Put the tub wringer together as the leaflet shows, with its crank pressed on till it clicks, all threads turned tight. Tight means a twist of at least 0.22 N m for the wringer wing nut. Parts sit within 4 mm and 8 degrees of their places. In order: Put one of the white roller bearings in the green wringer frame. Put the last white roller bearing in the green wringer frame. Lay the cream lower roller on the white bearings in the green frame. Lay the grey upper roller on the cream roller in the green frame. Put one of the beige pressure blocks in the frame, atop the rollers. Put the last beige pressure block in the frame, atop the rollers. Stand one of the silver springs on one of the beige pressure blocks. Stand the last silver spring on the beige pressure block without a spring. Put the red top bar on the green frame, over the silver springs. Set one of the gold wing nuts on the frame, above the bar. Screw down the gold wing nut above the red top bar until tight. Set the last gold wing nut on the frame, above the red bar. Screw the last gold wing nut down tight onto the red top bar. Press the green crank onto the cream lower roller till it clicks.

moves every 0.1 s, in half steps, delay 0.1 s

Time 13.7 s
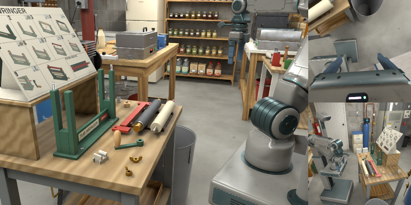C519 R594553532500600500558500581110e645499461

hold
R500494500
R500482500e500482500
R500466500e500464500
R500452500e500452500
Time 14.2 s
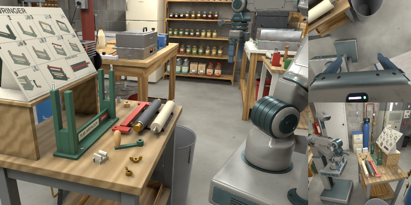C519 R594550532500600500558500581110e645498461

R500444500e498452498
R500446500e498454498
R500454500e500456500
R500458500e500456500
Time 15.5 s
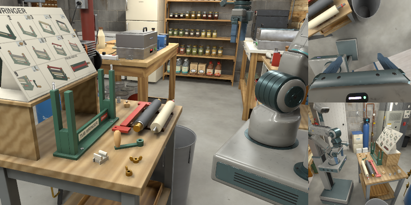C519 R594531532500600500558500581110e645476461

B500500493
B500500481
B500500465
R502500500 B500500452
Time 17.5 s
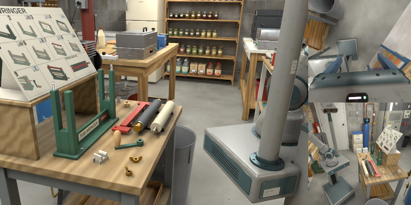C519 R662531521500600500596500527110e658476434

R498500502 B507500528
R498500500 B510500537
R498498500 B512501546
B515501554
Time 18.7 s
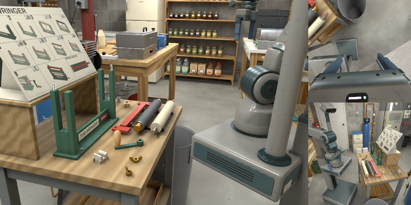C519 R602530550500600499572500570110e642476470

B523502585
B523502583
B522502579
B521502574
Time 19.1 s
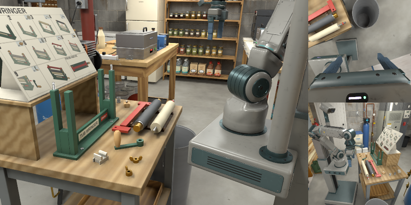C519 R569530553500600500553500585110e627476484

B519502567
B517502560
B514501552
B512501543
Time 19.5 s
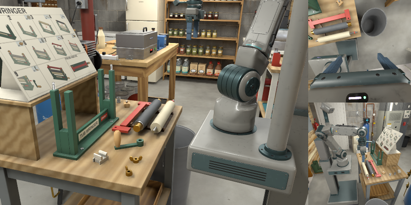C519 R542531549501600500534500594110e610476495

R502500500 B509501534
B507501525
B504501515
R504500502
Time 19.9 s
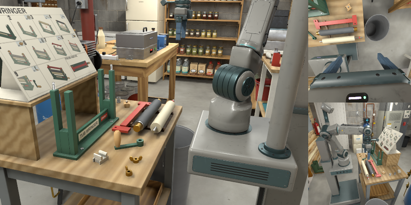C519 R532531546501600500527500596110e605476497

R502500502
hold
hold
R484492503502482500460 B500500500
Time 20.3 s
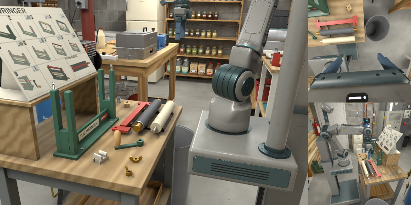C519 R532531546500600500527500596110e605476497

R464490507502466500460
R431514515504462500460
R401548519504468500476e434514567
R383570522502470500500e422524582
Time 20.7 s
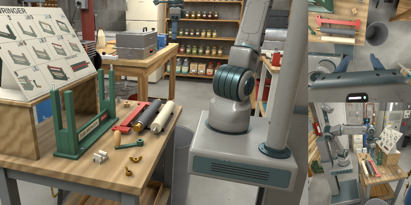C519 R523532548500600502507498600051e600477502

R377576523502470500500e414534586
R377576523504470502500e410542583
R377574521504470502500
R377574523502470502500
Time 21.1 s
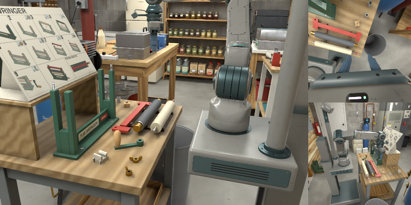C519 R499547553500600503486497599050e583483519

R377576525502470502500
R377576525504468502500
R377576523504468504500
R377576523504470504500
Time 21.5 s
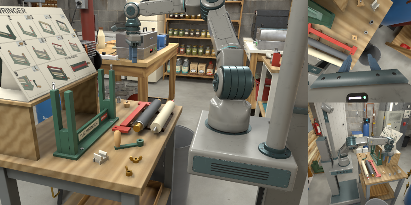C519 R471564558499600505462495592050e557500535

R377576525502470504500
R377576525502470502500
R377576523502470502500
R377576523504470504500
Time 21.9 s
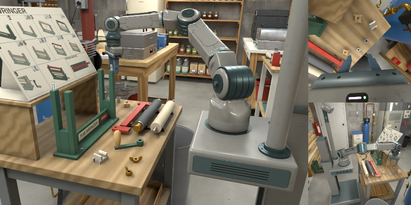C519 R450577563497600505446494584050e539512538

R381578522504468504500
R393582521504466504500
R411584518502462504500
R445574512504462504500
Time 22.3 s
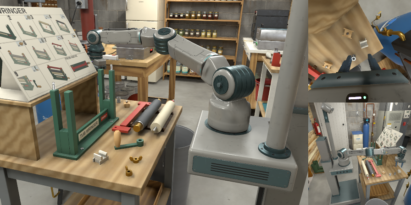C519 R425595567494600505425492566050e509536530

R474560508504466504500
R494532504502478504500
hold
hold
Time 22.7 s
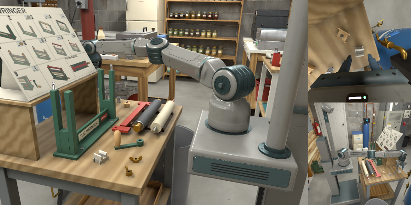C519 R421603568491599505416490553050e507542529

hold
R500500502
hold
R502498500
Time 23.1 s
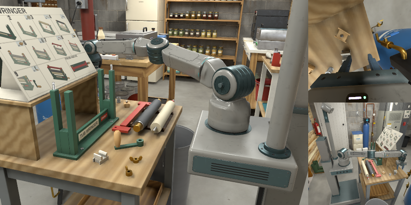C519 R422603568491599506416489553050e507542530

R512484493500502498500
R527472488498502494500
R549490479493504490500
R560524474491504487500
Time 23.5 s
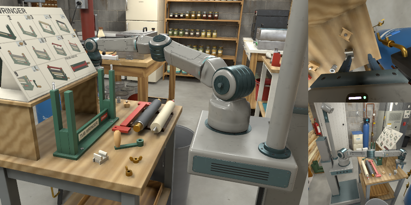C519 R427600566495600504416493554050e512538533

R545552481491504489500
R519564491
R502564496
R500552500
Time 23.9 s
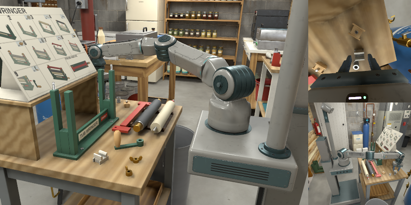C519 R432611563500600500417500556050e515541536

R500530500
hold
hold
R500498500500500500478
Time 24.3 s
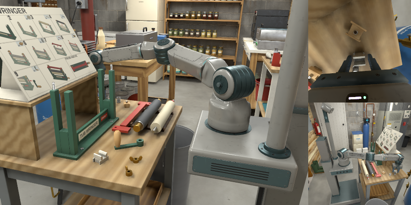C519 R432615563500600500417500556050e515544537

hold
hold
hold
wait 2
R500474500500506500500
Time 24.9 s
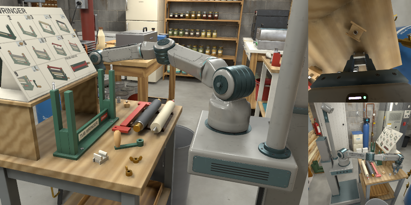C519 R432615563500600500417500556032e515544536

R502446496500514500500
R511414483500520500500
R524400468500522500500
R537392451500520500500
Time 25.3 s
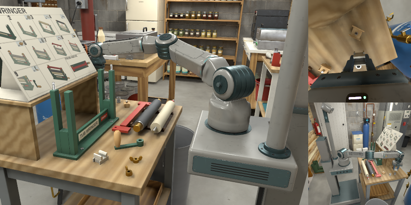C519 R434600560500600501424499566032e519534537

R544392437500514500500
R549392430498510498500
R549394426498508498500
R545396423498510498500
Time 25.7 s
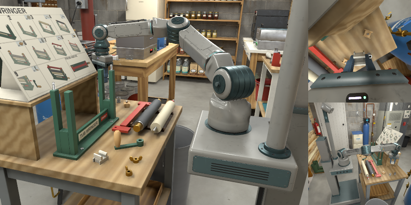C519 R442581549500600500430499571032e528520537

R540400417500516498500e542418469
R536402411498538500500e535414457
R529406404498560500500
R523410398498574500500
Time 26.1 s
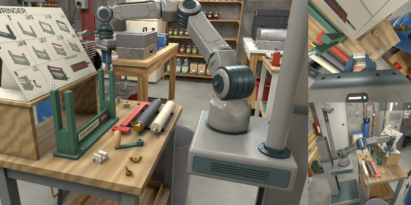C519 R451559529499600501451499587032e539499528

R517418395498578498500
R513442403498582498500
R510474417498582500500
R506510449498568500500
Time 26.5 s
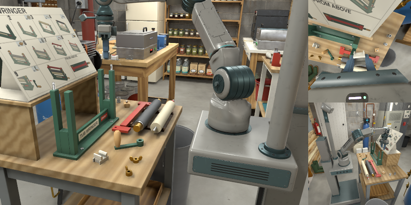C519 R454547510500600500505500600032e541485515

R502530478498548500500
R500526496500524500500
R500512500500508500500
R500500500
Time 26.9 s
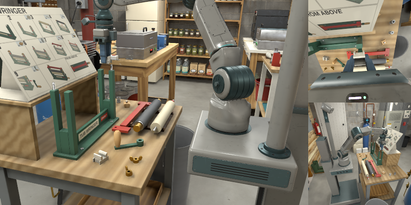C519 R454551507500600500527500596032e541484513

hold
R498502502
R498510502
R498520504
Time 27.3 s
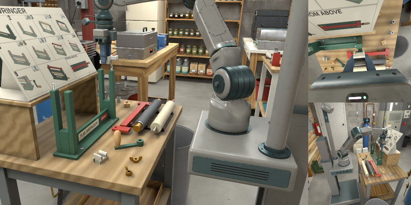C519 R454552507500600500526500596032e541484513

R498526504
R500528502
R500528500
R500530500
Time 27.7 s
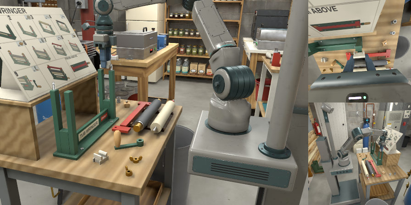C519 R454558508500600500526500596032e540486515

R500530500
R500528500
R502518500
R500506500
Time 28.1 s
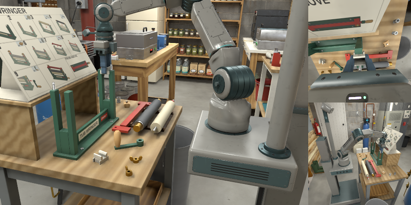C519 R454563508500600500526500596032e539487516

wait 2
R500500500500500500509
Re501512516
Re500528534
R500500502e499542546
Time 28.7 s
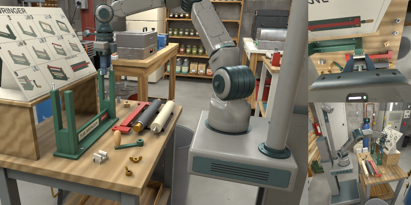C519 R454563507500600500526500596032e539490519

Re497548548
Re495552548
Re495552544
R500510502502500506500e504538534
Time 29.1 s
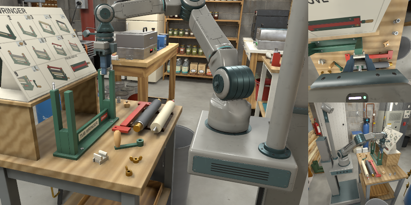C519 R454563508500600500526500596032e539497527

R500522502505500514500e518518523
R498526502508500528500
R496524502509500539500
R496518504511500549500
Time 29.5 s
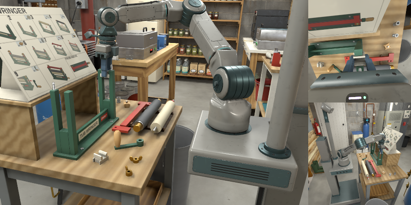C519 R453567508491600503526499597032e542502532

R496514504514500553500
R498512504516500557500e576476497
R498512504516500557500e566478493
R500514504516500555500e550488497
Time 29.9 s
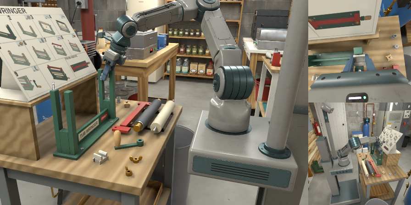C519 R452570508451586513526500597032e560496533

R500516504514500551509e535516518
R502520502511500545500
R500524502509500539500
R500534502508500528500
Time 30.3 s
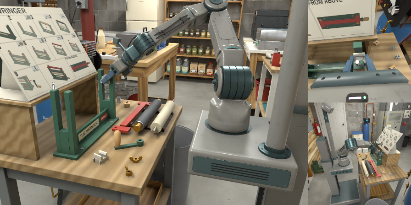C519 R452573508425563521526500596032e565505540

R502546502505500516500
R502556502503500508500e482564531
R502562502e479544519
R502554502e481530511
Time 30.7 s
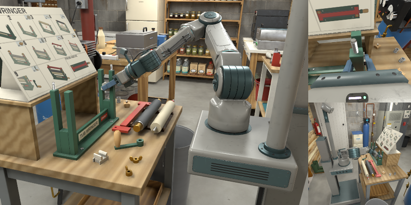C519 R451581508419554522526500596032e563516546

R502544502e483526509
R502532502
R502520502
R502510502
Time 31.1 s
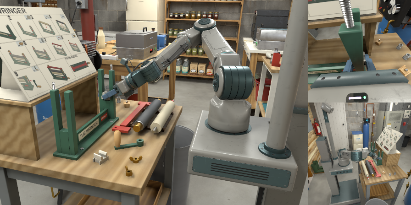C519 R451590508418554522526500597032e559522548

hold
hold
R500500500500500500500
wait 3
R500500500500500500514
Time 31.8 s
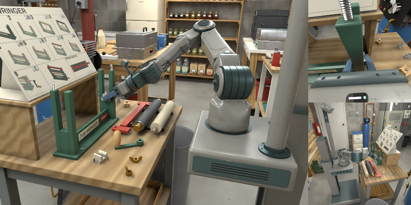C519 R451591508418553522526500597032e559523549

hold
hold
hold
R502494500
R506474500500500496500
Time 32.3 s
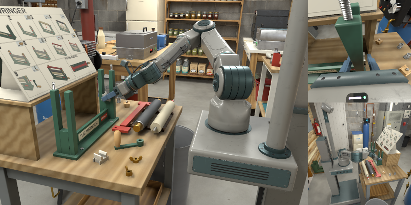C519 R451591508418553522526500597046e559523548

R512450499497500492500
R520430499495500480500
R526422496492500467504
R527424490491500463500
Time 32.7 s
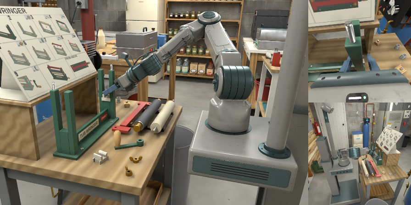C519 R455580508424561521526500597046e566501537

R527434488491500463500e529390404
R528442492490500465500e525456456
R541452479490494471500e536496495
R561462460495484480500e555512512
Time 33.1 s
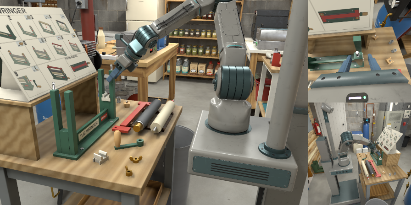C519 R459568506440578517526499596050e570487525

R559490430497470486500e535518518
R531524398499458488500e483518521
R501552376499446486500e430526527
R491558364501434482500e398538531
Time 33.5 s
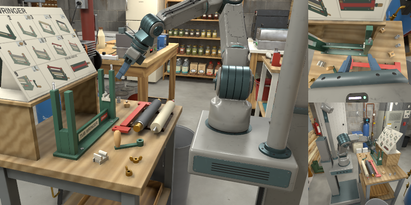C519 R469565493447585505508500600050e575490528

R493556366503432482500e379542524
R489554368505436484500e368538507
R487554371505440486500e363534490
R487552371507442485500e360536474
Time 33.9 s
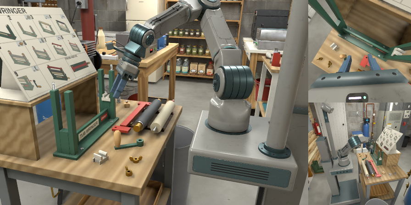C519 R466578463462591483458499591050e545499531

R487552373507444487500e359538458
R487552373509444489500e360544444
R488558387509450491500e372548441
R491568406508456493500
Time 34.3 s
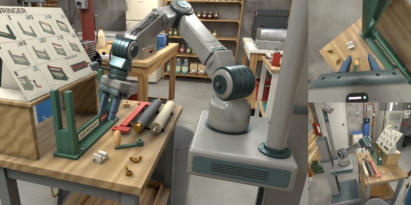C519 R463587440477594477430500571050e523505524

R494570438506472496500
R496564468502486498500
R499542490
hold
